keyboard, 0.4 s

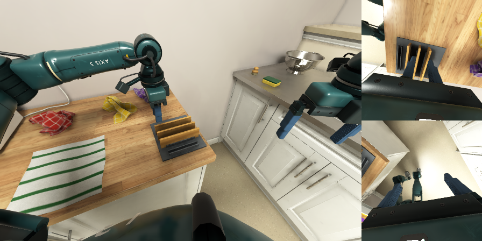R 300 234 208, 1 100 0, 99 -1 -13, 110. L -82 300 360, 0 100 0, -37 -1 93, 30. Base. Head 8 42. Camera 583, 0 67 74, 100 0 0

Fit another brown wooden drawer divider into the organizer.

L> d64 f27 s13
